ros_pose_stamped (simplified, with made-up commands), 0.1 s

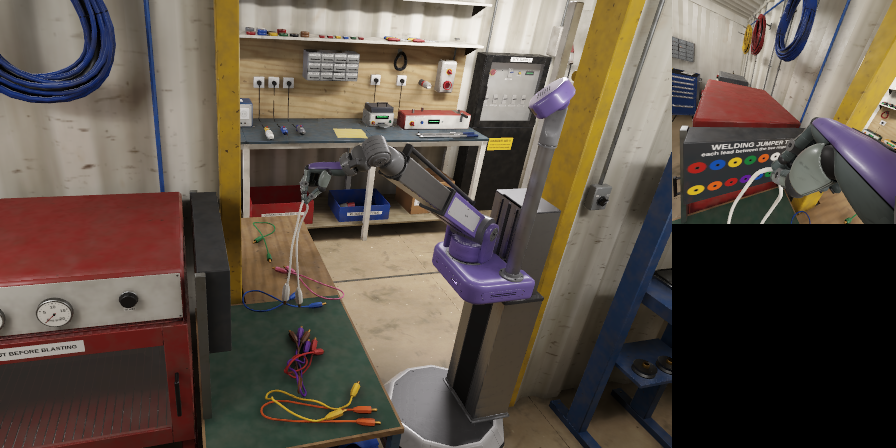R 792 277 601, 46 13 -88, 71 -65 27, 0, tips 15 39 124, 23 47 119, 7 50 124, -8 29 64, -17 31 57. Base. Camera 1098 1494 1157, -28 -85 -45, -96 28 8
pose: {position: {x: 0.7922, y: 0.2771, z: 0.6012}, orientation: {x: 0.875, y: 0.418, z: 0.243, w: 0.040}}
gripper: {position: 0.0000}
thumb: {thumb_x: 0.0155, thumb_y: 0.0389, thumb_z: 0.1238}
index: {index_x: 0.0232, index_y: 0.0469, index_z: 0.1186}
middle: {middle_x: 0.0067, middle_y: 0.0498, middle_z: 0.1240}
ring: {ring_x: -0.0077, ring_y: 0.0291, ring_z: 0.0642}
little: {little_x: -0.0171, little_y: 0.0308, little_z: 0.0565}
base: {forward: 0.0000, left: 0.0000, turn_left: 0.000}

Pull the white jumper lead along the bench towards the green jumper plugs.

pose: {position: {x: 0.7921, y: 0.2771, z: 0.6015}, orientation: {x: 0.874, y: 0.418, z: 0.243, w: 0.040}}
thumb: {thumb_x: 0.0204, thumb_y: 0.0781, thumb_z: 0.0996}
index: {index_x: 0.0185, index_y: 0.0340, index_z: 0.1116}
middle: {middle_x: 0.0030, middle_y: 0.0298, middle_z: 0.1113}
ring: {ring_x: -0.0080, ring_y: 0.0293, ring_z: 0.0630}
little: {little_x: -0.0163, little_y: 0.0309, little_z: 0.0573}
